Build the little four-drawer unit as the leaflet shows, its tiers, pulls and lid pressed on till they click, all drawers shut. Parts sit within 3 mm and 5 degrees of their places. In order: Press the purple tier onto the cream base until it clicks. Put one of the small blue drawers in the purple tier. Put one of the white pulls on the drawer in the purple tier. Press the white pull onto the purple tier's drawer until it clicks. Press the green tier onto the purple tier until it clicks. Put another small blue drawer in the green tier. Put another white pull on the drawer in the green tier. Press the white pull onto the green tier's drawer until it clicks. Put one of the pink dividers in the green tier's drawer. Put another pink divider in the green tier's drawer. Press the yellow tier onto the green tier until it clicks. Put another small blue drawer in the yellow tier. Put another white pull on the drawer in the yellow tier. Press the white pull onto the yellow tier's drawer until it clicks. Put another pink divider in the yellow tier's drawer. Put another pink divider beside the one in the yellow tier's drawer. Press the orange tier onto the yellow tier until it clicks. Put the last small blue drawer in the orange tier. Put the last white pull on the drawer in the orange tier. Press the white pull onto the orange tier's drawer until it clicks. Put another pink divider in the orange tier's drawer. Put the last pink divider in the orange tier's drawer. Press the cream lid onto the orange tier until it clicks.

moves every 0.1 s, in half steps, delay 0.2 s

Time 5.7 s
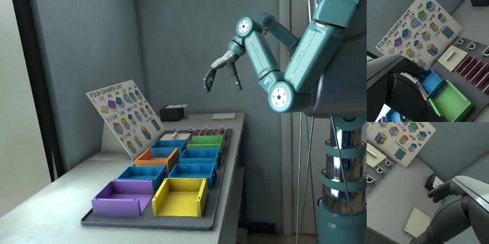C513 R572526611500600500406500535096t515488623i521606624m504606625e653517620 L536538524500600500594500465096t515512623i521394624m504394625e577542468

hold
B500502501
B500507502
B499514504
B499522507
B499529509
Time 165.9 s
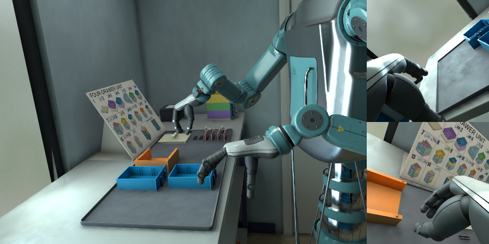C513 R495571505487599494421493561020t515529625i521564626m504564625e561550551 L520576404458591500591542499096t515512623i521394624m504394625e629559378

R461514397504472493500e458482429
R463516398504472493500e463480426
R463516398504474493500e468476423
R463514400503474495500e470472422
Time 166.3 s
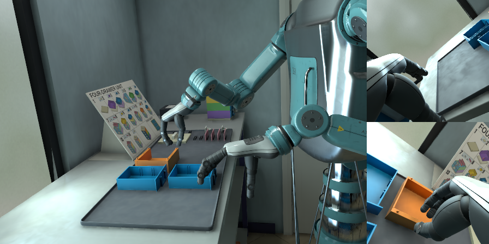C513 R487574483495600497410497544020t515529625i521564626m504564625e551547535 L520576404458591500591542499096t515512623i521394624m504394625e629559378

R464514402503476497500e473468425
R471512418500480498500e474462441
R476508440500484498500e476460462
R486504468e483474482
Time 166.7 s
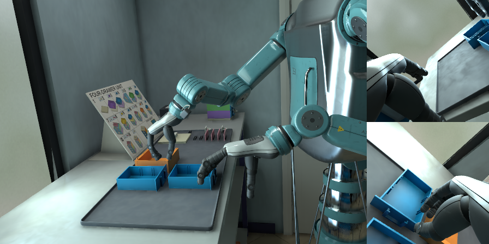C513 R479577462500600500404500527020t515529625i521564626m504564625e544541518 L520576404458591500591542499096t515512623i521394624m504394625e629559378

Re495492497
hold
hold
R502520502500498500500e500500508
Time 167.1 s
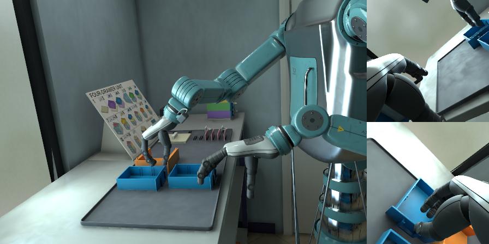C513 R477578456501600500402501522020t515529625i521564626m504564625e541535512 L520576404458591500591542499096t515512623i521394624m504394625e629559378

R503538503500498502500e499500512
R503540503e495498511
R502532500e494494507
R500524500e495492503
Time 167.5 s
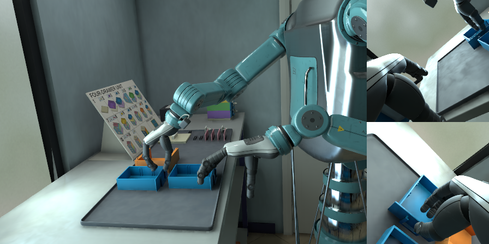C513 R478583456500600500402500521020t515529625i521564626m504564625e541535514 L520576404458591500591542499096t515512623i521394624m504394625e629559378

R500516500e496494501
hold
hold
hold
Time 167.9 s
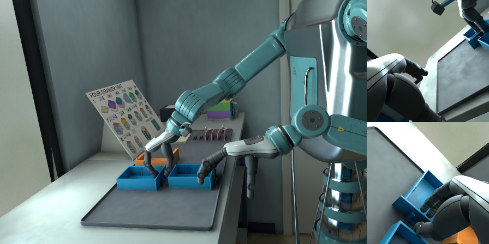C513 R478588456499600500402500521020t515529625i521564626m504564625e540534515 L520576404458591500591542499096t515512623i521394624m504394625e629559378

Rt500504500i500496500m500497500
Rt500506500i500494500m500495500
Rm500495500
Rt500505500i500494500m500495500
Rt500505500i500494500m500495500
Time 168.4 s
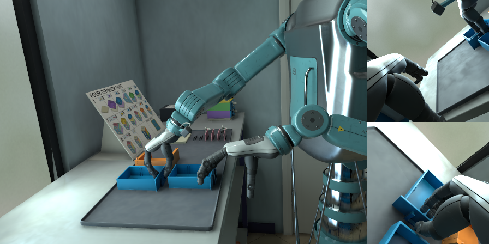C513 R478588456500600500402500521015t515532625i521562626m504562625e540534515 L520576404458591500591542499096t515512623i521394624m504394625e629559378

Rt500505500i500494500m500495500
Rt500505500i500494500m500495500
Rt500506500m500495500
Rt501508497i500493497m500498498
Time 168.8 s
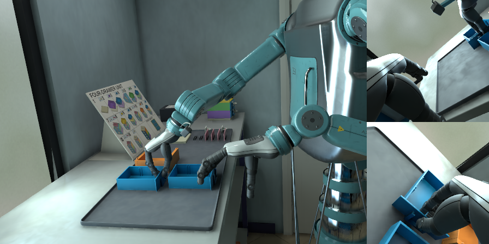C513 R478588456500600500402500521003t515537625i521555626m504556625e540534515 L520576404458591500591542499096t515512623i521394624m504394625e629559378

Rt503524489i498483492m501493496
Rt505537478i497475485m501489492
Rt506539476i498473484m501487492
R500498500i501472485
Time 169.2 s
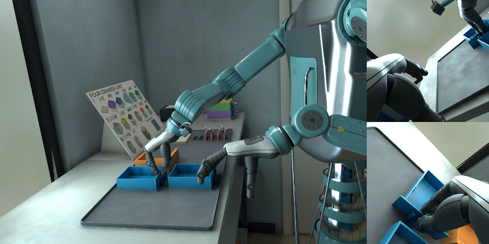C513 R478588456500600500402500521000t515540625i520552626m504553625e540534515 L520576404458591500591542499096t515512623i521394624m504394625e629559378

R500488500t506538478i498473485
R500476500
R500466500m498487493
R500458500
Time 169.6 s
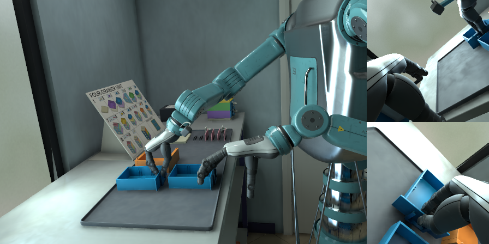C513 R478587456499600500402500521000t516541624i521552626m507553624e539534515 L520576404458591500591542499096t515512623i521394624m504394625e629559378

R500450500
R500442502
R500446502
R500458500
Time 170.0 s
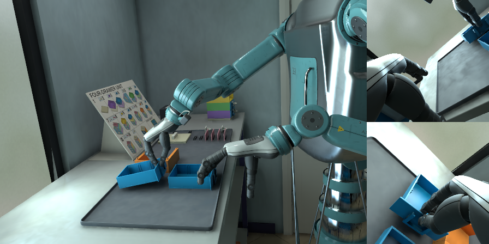C513 R478578456499600499402500521000t514542624i521552626m504554625e538531516 L520576404458591500591542499096t515512623i521394624m504394625e629559378

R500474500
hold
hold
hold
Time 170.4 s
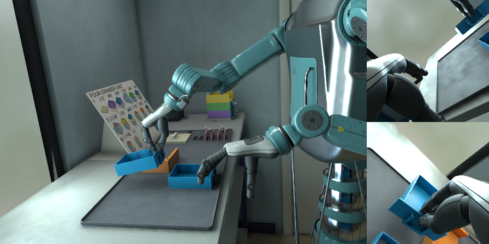C513 R478569456500600499402500521000t514542624i522552626m504554625e536528517 L520576404458591500591542499096t515512623i521394624m504394625e629559378

R502480517e494488519
R508458539502502500500e491484541
R515448565t509537478m502485492
R521452582502502500500
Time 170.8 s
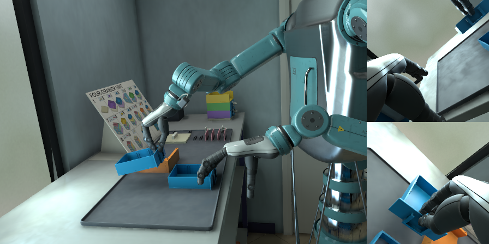C513 R478568457500600500402500521000t514542624i522552626m504554625e536527518 L520576404458591500591542499096t515512623i521394624m504394625e629559378

R524460595502502502500
R529470603503502503500
R530478605504504501500e522496595
R530482605504504501500i497472484m504487492e527494594
